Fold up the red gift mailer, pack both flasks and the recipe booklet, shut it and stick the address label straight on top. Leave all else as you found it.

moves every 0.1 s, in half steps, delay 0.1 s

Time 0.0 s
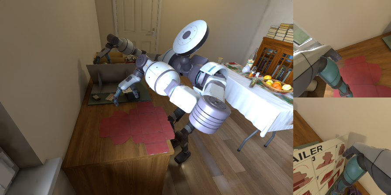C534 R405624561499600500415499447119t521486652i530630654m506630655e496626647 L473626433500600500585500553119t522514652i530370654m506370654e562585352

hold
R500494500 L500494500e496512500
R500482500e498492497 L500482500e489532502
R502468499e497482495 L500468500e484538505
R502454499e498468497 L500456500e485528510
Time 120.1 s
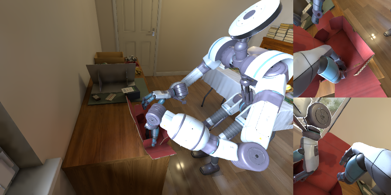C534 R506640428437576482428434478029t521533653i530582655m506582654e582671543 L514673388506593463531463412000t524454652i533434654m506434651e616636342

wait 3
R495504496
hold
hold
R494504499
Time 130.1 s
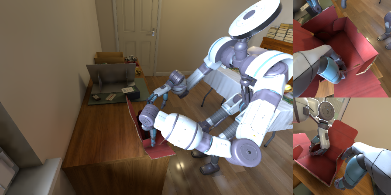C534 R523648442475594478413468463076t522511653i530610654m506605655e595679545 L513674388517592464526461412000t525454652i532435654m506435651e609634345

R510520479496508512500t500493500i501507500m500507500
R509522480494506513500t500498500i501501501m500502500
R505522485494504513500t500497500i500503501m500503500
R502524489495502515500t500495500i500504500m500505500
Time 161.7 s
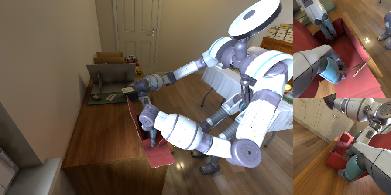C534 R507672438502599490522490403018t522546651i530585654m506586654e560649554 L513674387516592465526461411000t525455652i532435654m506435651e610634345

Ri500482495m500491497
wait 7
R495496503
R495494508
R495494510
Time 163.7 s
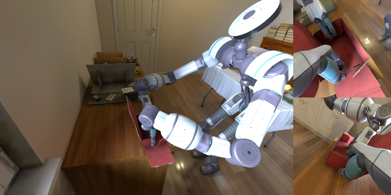C534 R507671440502599490522489403017t522550651i529587655m506588655e560648556 L513674388517592465526462411000t525455652i532435654m506435651e609634346

hold
hold
R495496508494500499500
R495496508489500498500
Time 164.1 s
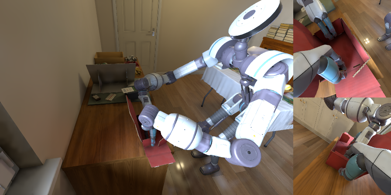C534 R507671440502599488522488403017t522550651i529587655m506588655e561648556 L513674388517592465526462411000t525455652i532435654m506435651e609634346

R497496507488502496500
R497496507488502496500
R498496504486502497500
R498496504486500497500
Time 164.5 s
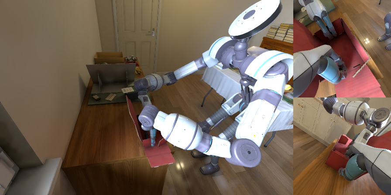C534 R507671440505598480521479404017t522550651i529587655m506588655e563651558 L513674388517592465526462411000t525455652i532435654m506435651e609634346

R498496504486500497500
R498496501485502495500
R498496501483502496500
R498496501486500497500
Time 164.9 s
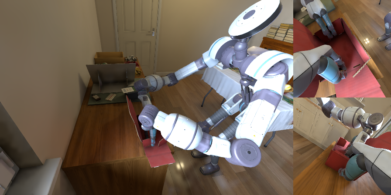C534 R507671439507595470520470407016t522549651i529585654m506586654e567654559 L513674388517592465526462411000t525455652i532435654m506435651e609634346

R498498501492500498500t503523491i500482495m500491497
hold
R497496499
R496496500497500499500
R497496499
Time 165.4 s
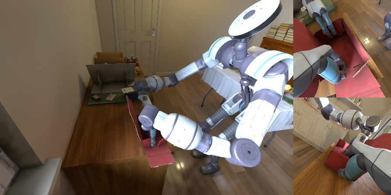C534 R508671439507594468520467408017t522548652i529585654m506586654e568655559 L513674388517592465526462411000t525455652i532435654m506435651e609634346

hold
hold
hold
Lt500485496i498509497m500501500
Lt499500500i500501500m500501500
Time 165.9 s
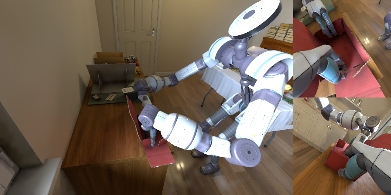C534 R508671439507594467520466408017t522548652i529584654m506585654e568655559 L513674388517592465526462411000t525455652i532435654m506435651e609634346

Lt500501500i500499500m500499500
hold
Lt499496499i501497500m500498500
Lt499496499
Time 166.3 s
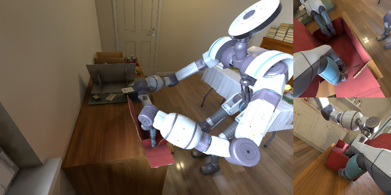C534 R508671439507594467520466408016t522549652i530585654m506586654e568655559 L513674388518591463525459412006t526462654i532435653m506434650e609634346

Lt499499499i501492501m500493501
Lt496500499i501487502m500489503
Lt495501499i499483502m500485505
Rt502524489i500483495m499493497 Lt495502500i498483503m499483507
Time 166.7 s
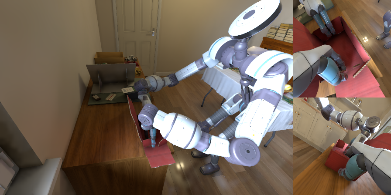C534 R508671439507594467520466408016t522548652i529585654m506585654e568655559 L513674387518591462525458412011t523462653i532430652m506431650e608634346

L501520494i498483503m499483506
L499512498t500501501i497484504m499482507
L496506500t501499500i499490502m500490504
L495498503t501495499i500496501m500496502
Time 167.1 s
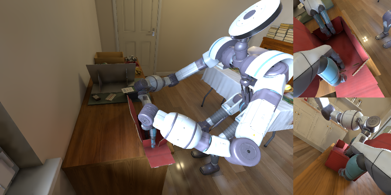C534 R508671439507594467520466408016t521549651i530585654m505586654e568655559 L514673386519590461524457413019t521463653i529423653m506425653e608633346

L495496503t501487497i501504499m500501500
Lt502478493i500511497m500505498
L498498501t503473490i500517495m500508497
Lt502481492
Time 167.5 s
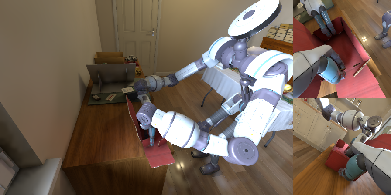C534 R507671439507594467519466408016t521549651i530585654m505586654e568655559 L513672387520590461524457413002t522449650i530427652m506427652e607632346

Lm500505498
L501502502500500500500t502482493i499513495m500505498
hold
Li500514495m501506498
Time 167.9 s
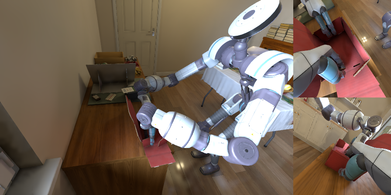C534 R507671439507594467519466408016t521549651i530585654m505586654e568655559 L513672387520590462524458413001t522449650i529428652m506429652e607633346

Lt502481493
hold
R501500497503500501500t501512496i500491498m500496499
R501502494510500501500t499500500i500500501m500499500
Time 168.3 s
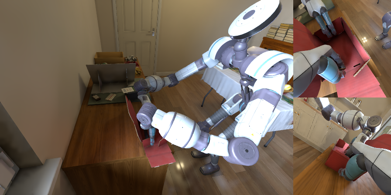C534 R507671439507594467519467408016t521549651i530585654m505586654e568655559 L513672387520590462524458413000t523449650i530428653m507429652e607633346

R504502491515502502500t500499500i500501500m500501500
R504502491518502505500m500501500 Lt501481492i499516495m500506498
R505506492518502505500t500502499i500501499m500501500 L500504500
R504506491517500504500t500502499i500501500m500501500 L500510500
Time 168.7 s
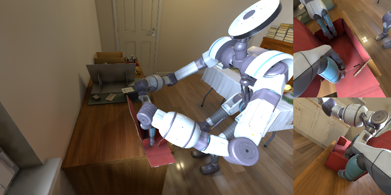C534 R508671438504598478519478404023t521544652i530587654m505587654e564652558 L513672387519590462524458413000t523449650i530428653m506429653e607633346

R504504491514500503500t500501499i500503500m500503500 L500516500
R501504494i500503500m500503500 L500518500
Rm500503500 L499522498
Rt501504499 L501526497
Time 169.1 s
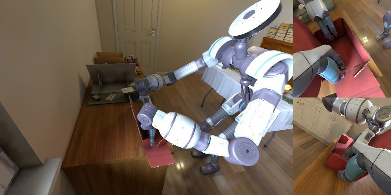C534 R508672438503599484519484403028t520542652i530590654m505591654e562650556 L513674387518591462525459412000t524450651i530429653m506431652e608633346

Rt502504498m500501499 L501526497
Rm500499500 Lt501478491i499513495
Rt502504498i500499500
Rt501493502i500501500m501498501
Rt501494502i500499500m501501500
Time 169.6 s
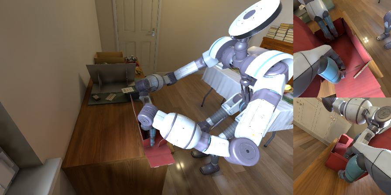C534 R509672438503599484519484403029t521542651i530591654m505591654e563650556 L513674388518591463525460412000t524451651i529431652m506432651e608634346

Rt501499501i500497500m501500500
Rt501506498i500494499m500498499
Rt501508498i500494499m500497499
Ri500494499m500497499
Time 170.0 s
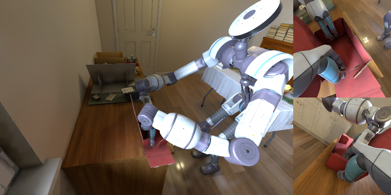C534 R509672437503599484519484403027t522541652i530588654m506590654e563650556 L513674388518591463525460412000t524451651i529431652m506432651e608634346

Rt500504499i500496499
Rt500502500i500498500
Rm500500501
Rt500501500i500499500
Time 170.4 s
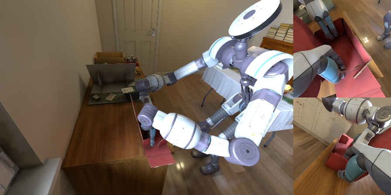C534 R509672438503599484519484403025t522542652i530587654m506588653e563650556 L513674388518591463525460412000t524451651i529431652m506432651e608634346

Rt500501500i500499500m500500499
Rt500500499i500500499m500500499
Rt500499500i500501500m500501500
Rm500502501
Rt500499500i500501500m500502500
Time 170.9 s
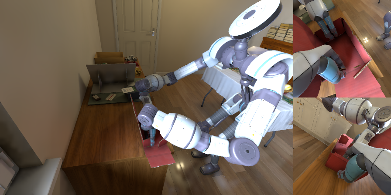C534 R509672437503599484519484403028t522541652i530588654m506589653e563650556 L513674388518591463525460412000t524451651i529431652m506432651e608634346

Rt500499500i500501500m500502500
hold
hold
hold
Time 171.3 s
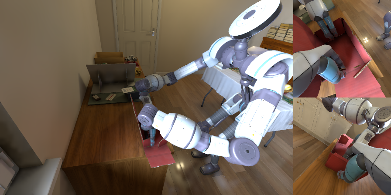C534 R509672437503599484519484403030t522540652i530590654m506591654e563650556 L513674388518591463525460412000t524451651i529431652m506432651e608634346

Rt500497501i500501500m500499501
Rt500499501m500496501
hold
Rt500502500i500501500m500501500
Rt500502500
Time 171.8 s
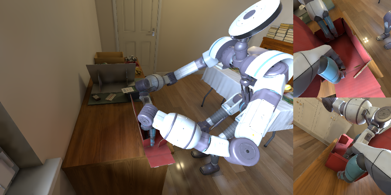C534 R509672437503599484519484403031t522539653i530591654m506590655e563650556 L513674388518591463525460412000t524451651i529431652m506432651e608634346

Rt500502500
hold
Rt500502500i500501500
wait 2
Rt500504499i500496500m500497500
Rt501515495i500489498m500493498
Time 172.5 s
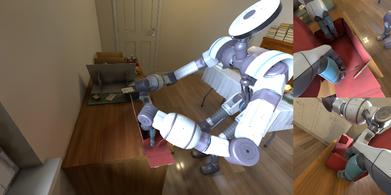C534 R509672438503599484519484403031t522541653i530593654m506592655e563650556 L513674388518591463525460412000t524451651i529431652m506432651e608634346

Rt502525490i500482496m500490497
Rt503526489i500484496m500491497
Rt503525490m500494498
Rt502523491i499490498m500496499
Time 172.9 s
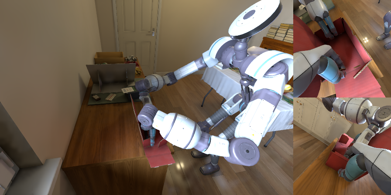C534 R508672438503599485519484403015t522548651i530582653m506584652e563650557 L513674388518591463525460412000t524451651i529431652m506432651e608634346

hold
Ri500489497m500495499
Rt502523491i500488497
R498496494502500499500t502524491
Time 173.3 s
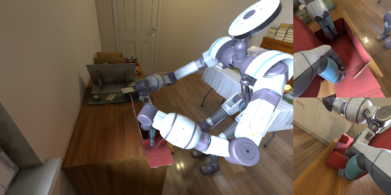C534 R508672438503599485519484403013t522548651i530582653m506583653e563650557 L513674388518591463525460412000t524451651i529431652m506432651e608634346

R498496494504502500500
R498496494506502501500
R498496494m501495499
Rt502523490
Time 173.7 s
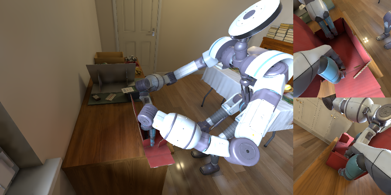C534 R509672438502599488519488403013t522549652i530582653m506583653e562649557 L513674387518591463525460412000t524451651i529431652m506432651e608634346

R497496495500500500500
hold
Rt502525489i500486496m500493498
hold
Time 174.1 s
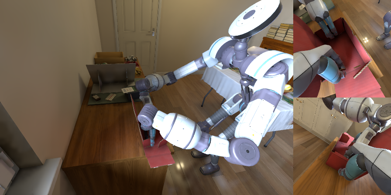C534 R509672438502599488519488402012t522549652i530581653m506583653e562649556 L513674387518591463525460412000t524451651i529431652m506432651e608634346

hold
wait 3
R497496499
R497496502
R496496505
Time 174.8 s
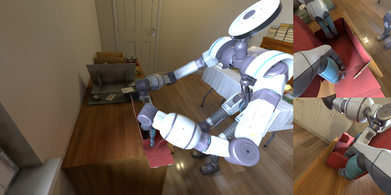C534 R509672439502599488519488402011t522550651i530581653m506582653e562649557 L513674387518591463525460412000t524451651i529431652m506432651e608634346

R495496508
R495496510
R495496510
R496496509t502520491i499483495m500490497
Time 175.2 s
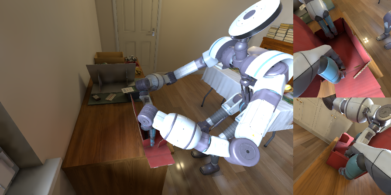C534 R508672440502599488519488403010t522553650i530583654m506585654e562649558 L513674388518591464525460412000t524451651i529431652m506432651e608634346

hold
hold
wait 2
R494496506494500499500
R495494508489500498500
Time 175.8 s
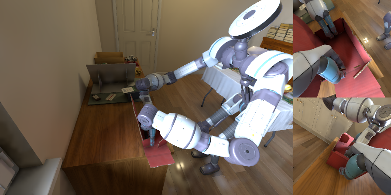C534 R508672440502599488519487403010t522553650i530584654m505585654e562649558 L513674388518591464525460412000t524451651i529431652m506432651e608634346

R496496509486500497500t502518492
R496496509486502497500
R496496509486502497500
R496494509486500497500
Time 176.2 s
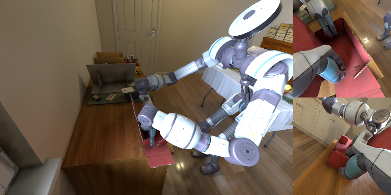C534 R508671440504598479518478404010t521554650i530584654m505585655e566652560 L513674388518592464525461412000t524451651i529431652m506432651e608634346

R496494509486500497500
R495494508486502497500t503516493i500480493m501488495
R496494509485502495500
R496494509486500497500
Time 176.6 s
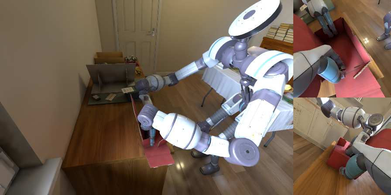C534 R508671441506595470517470406010t521554650i530584654m506586655e569655561 L513674388517592464525461411000t524451651i529431652m506432651e608634346

R495494508489500498500
hold
hold
Rt503515494m500487495
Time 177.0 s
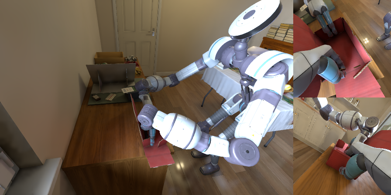C534 R508671441507594466516465408010t521554650i530584654m506585655e570656562 L513674388517592465525461411000t524451651i529430652m506432651e608634346

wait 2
R498494501506500501500
R499494498514500503500
R500494496519500504500
R498498494519500504500 L502524492
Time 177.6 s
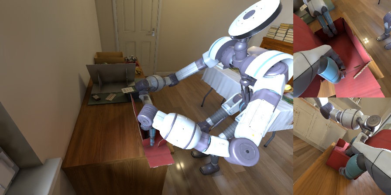C534 R509671441506596472517472406010t521553651i530583654m505584655e567654561 L513674388517592464525461411000t524451651i529431652m506432651e608634346

R498498494519500504500
R499498491521500503500
R499498491521502503500
R501500490521502503500t503519492i499484495m501491496
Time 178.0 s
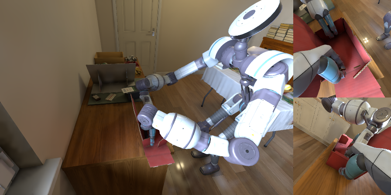C534 R509672440503599487517486402010t522551651i530581653m506582654e562649558 L513674388518591463525460412000t524451651i529431652m506432651e608634347

R500502488522500505500
R500504488521500503500
R499504491513500501500
R498506494506500501500t503523491i500488496m500494498
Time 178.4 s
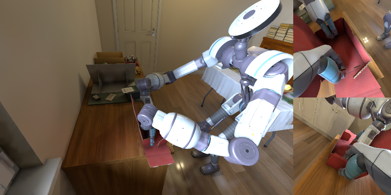C534 R509672439500600501517501401010t522549652i529579653m506581653e558646554 L513674388518591463525460412000t523451651i529431652m506432651e608634347

hold
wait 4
Lt501489496i500506498m500502500
Lt500499500i500501500m500499500
Lt500501500i500499500
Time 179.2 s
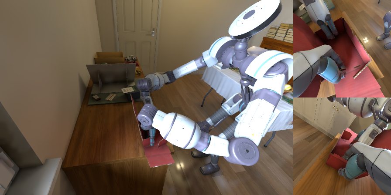C534 R509672439499600502517502401010t521549652i529579652m506580653e558646554 L513674388518591463525460412001t524452651i529431652m506432651e608634347

hold
Rt504524490 Lt500499499i500498500m500497500
Lt500499499i500497501m500496501
Lt500503499i500492501m500491502
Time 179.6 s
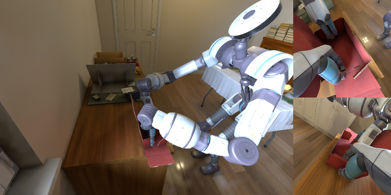C534 R509672439499600502517502401010t522549652i530579652m506581653e558646554 L513674388518591463524459412003t524455651i529431651m507433649e608634347

Lt499509501i500485503m500485505
Lt498512502i501482504m499481506
Li501480504m499479507
Lt499504501i501479504m499478507
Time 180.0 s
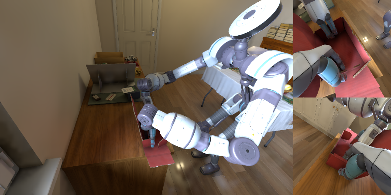C534 R509672439499600502517502401010t522549652i530579652m506580653e558645554 L513674387518591462525458413019t522466653i529426652m507427651e608633346

Li501478504m498477506
L501520502i502477504m498477506
L499510503i502476504m498476506
L498508504i502477504m498477506
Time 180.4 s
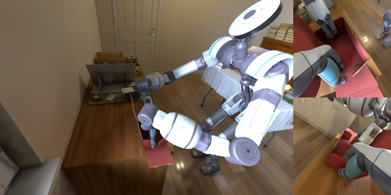C534 R509672439499600502517502401010t522549652i530579652m506580653e558646554 L513673386518590462525458413027t522467653i530419653m505419653e608633346

L498512504i501486503m499487505
L496496509t500499500i500495501m500496502
L494464516t500495499i499500500m501500500
L490432521t501490499i499506499m501503499
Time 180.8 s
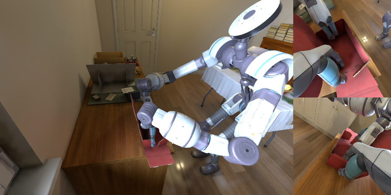C534 R509672439499600502517502401010t522550652i530579652m506580653e558646554 L513669388519590461524457413033t522466653i530411655m505413655e606632347

L487410520t501487497i500511498m501506498e466448495
L495418522502494503500t501488497i500509498m500505498e479444482
L502434522506486510500t499508501i500500501m500501500e503466475
Re498496504 L515458524510474520500
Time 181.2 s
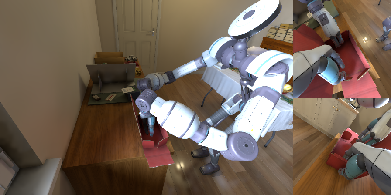C534 R509672438499600501517502401009t522550652i530579652m506581653e558646554 L511653393518591463529459413014t522455651i530422653m506419653e602623344

L526478526514464526500
L534488528517454534500e585558470
L541494531521448541500
L546494535524444544500
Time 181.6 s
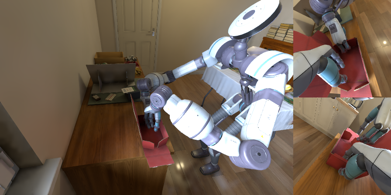C534 R509672438499600501517502401009t522550652i530579652m506581653e557645554 L517650400505597477561479424028t521466653i530418655m506418654e617632338

L546492535524442544500
L546494539522444543500
L546496539521444544500
L546498542522444545500
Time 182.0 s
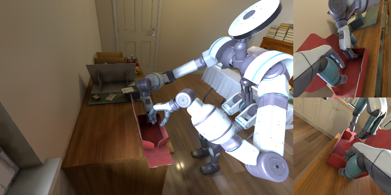C534 R509672438499600501517501401009t522550652i530579652m506581653e557645554 L525648408482598490588511454028t521466653i530418655m506418654e638644335

L546498542522444545500e586600552
L543500549521444544500e574614583
L537506555520446542500
Rt504524490i500487497 L527512561515452538500
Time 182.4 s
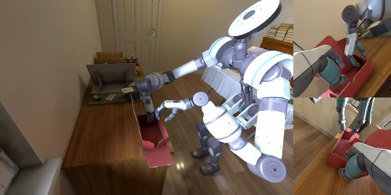C534 R509672438499600501517502401009t522550652i530579652m506581653e557645554 L532647417456590493590543494028t521466653i530418655m506418654e653665350

L511530573511464529500
L493542585505476518500e509580625
L478552588501486509500e490556604
Rt503523490i500487495m500494498 L473548577
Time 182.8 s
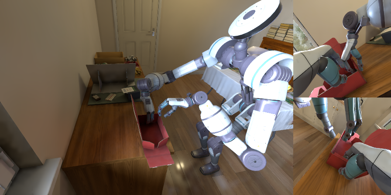C534 R509672438499600501517502401007t522552651i530579653m506580653e557645554 L531653433446583488582555514028t521466653i530418655m506418654e656681374

L483530544
L494512516
hold
hold
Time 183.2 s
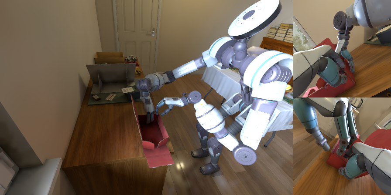C534 R509672438499600502517502401006t522552651i530578652m506580653e557645554 L529657439446583488582556514028t521466653i530418655m506418654e654684380

hold
hold
L501500497
hold
hold
